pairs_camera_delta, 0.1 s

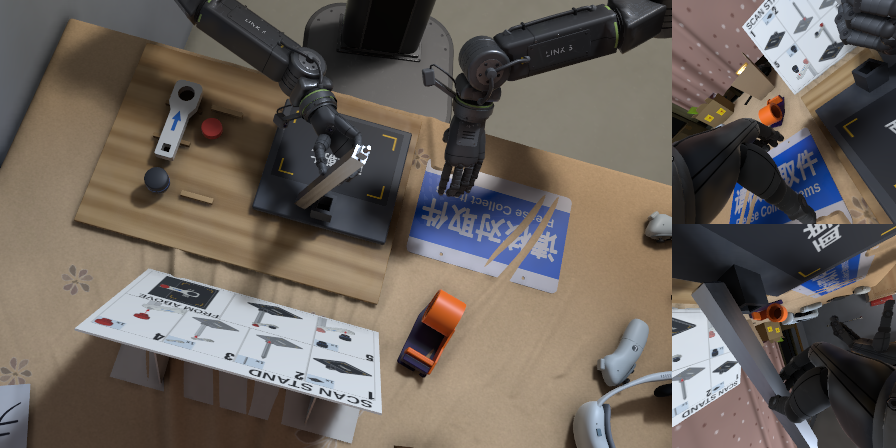R -7 -80 1064, -14 74 -65, 85 43 30, 16, tips 12 25 104, 17 53 106, 3 54 105, -10 42 100, -24 47 92. L 191 -104 1153, -9 30 95, 8 -95 31, 81, tips 13 10 103, 18 -89 104, 3 -90 105, -11 -90 102, -24 -88 86. Base. Camera 1164, 9 -30 -95

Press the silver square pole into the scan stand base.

R: position x=-1 y=+1 z=+3 grip=-15 thumb thumb_x=+3 thumb_y=+32 thumb_z=-15 index index_x=+0 index_y=-25 index_z=-11 middle middle_x=+0 middle_y=-13 middle_z=-6 ring ring_x=+0 ring_y=+1 ring_z=+0 | L: position x=+0 y=+0 z=+0 | base forward=+0 left=+0 turn_left=+0.0
